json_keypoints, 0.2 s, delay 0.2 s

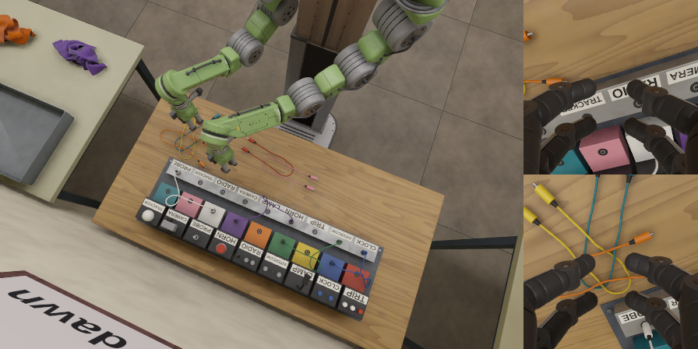R 417 -358 164, 0 1 -100, 34 94 1, 23, tips 18 -20 147, 18 20 147, -18 20 146, -18 -20 147. L 516 -177 164, 7 -2 -100, 35 94 0, 24, tips 18 20 146, 18 -20 146, -18 -20 147, -18 20 146. Base. Camera 753 87 1237, -23 -10 -97, -40 92 0
{"right": {"points": [416.5, -359.0, 284.3, 409.5, -378.4, 164.1, 424.3, -337.6, 164.5], "thumb": [18.4, -19.8, 146.6], "index": [18.4, 19.6, 146.6], "middle": [-18.4, 19.9, 146.4], "ring": [-18.4, -20.0, 146.5]}, "left": {"points": [508.2, -174.4, 283.9, 523.6, -156.4, 164.2, 508.4, -197.4, 164.1], "thumb": [18.4, 20.1, 146.4], "index": [18.4, -19.6, 146.2], "middle": [-18.4, -20.1, 146.5], "ring": [-18.4, 20.0, 146.0]}, "base": [0.0, 0.0, 0.000]}

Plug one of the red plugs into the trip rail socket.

{"right": {"points": [420.5, -354.0, 284.5, 413.1, -374.0, 164.4, 427.8, -333.2, 164.5], "thumb": [18.4, -19.9, 146.6], "index": [18.4, 19.7, 146.6], "middle": [-18.4, 19.7, 146.3], "ring": [-18.4, -20.3, 146.6]}, "left": {"points": [512.4, -168.7, 282.7, 527.3, -151.6, 162.9, 512.2, -192.3, 163.1], "thumb": [18.4, 20.2, 146.4], "index": [18.4, -19.7, 146.2], "middle": [-18.4, -20.2, 146.5], "ring": [-18.4, 19.9, 146.1]}, "base": [-0.6, -0.3, -0.001]}
